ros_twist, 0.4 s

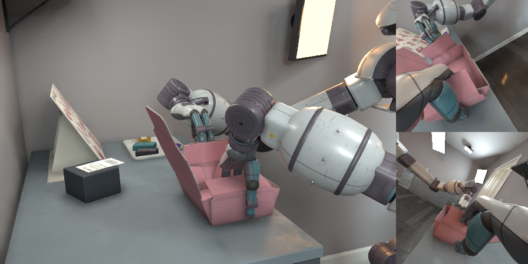R 797 -17 963, -10 50 -86, -6 86 51, 52, tips 21 22 153, 30 94 155, 6 93 154. L 763 235 886, -2 13 -99, -19 97 13, 47, tips 21 -24 153, 29 -92 153, 6 -92 154. Base. Camera 1026 1145 1283, -18 -96 -22, -98 19 -5

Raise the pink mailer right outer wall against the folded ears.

right_twist: {linear: {x: -0.009, y: 0.115, z: -0.018}, angular: {x: -0.02, y: -0.13, z: 0.17}}
right_gripper: {position: 0.052}
right_thumb: {thumb_x: 0.000, thumb_y: 0.000, thumb_z: 0.000}
right_index: {index_x: 0.000, index_y: 0.000, index_z: 0.000}
right_middle: {middle_x: 0.000, middle_y: 0.002, middle_z: 0.002}
left_twist: {linear: {x: 0.000, y: 0.000, z: 0.000}, angular: {x: 0.00, y: 0.00, z: 0.00}}
left_gripper: {position: 0.048}
left_thumb: {thumb_x: 0.002, thumb_y: 0.004, thumb_z: 0.000}
left_index: {index_x: 0.000, index_y: 0.000, index_z: 0.000}
left_middle: {middle_x: 0.000, middle_y: 0.000, middle_z: 0.000}
cmd_vel: {linear: {x: 0.000, y: 0.000}, angular: {z: 0.000}}
